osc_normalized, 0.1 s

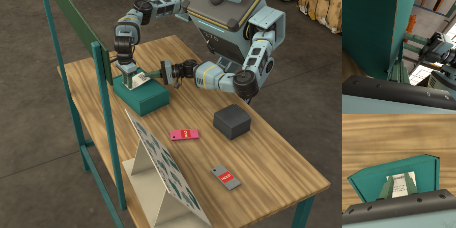R 664 -76 97, 1 0 -100, -13 -99 0, 30. L 560 -57 97, 76 -64 -12, 15 -2 99, 0. Base. Camera 1539 1171 1172, -52 -57 -64, -72 69 -3

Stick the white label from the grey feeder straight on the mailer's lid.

[0.000, 0.001, -0.011, 0.000, 0.000, 0.000, 0.45, 0.000, 0.000, 0.000, 0.000, 0.000, 0.000, 1.00, 0.000, 0.000, 0.000]
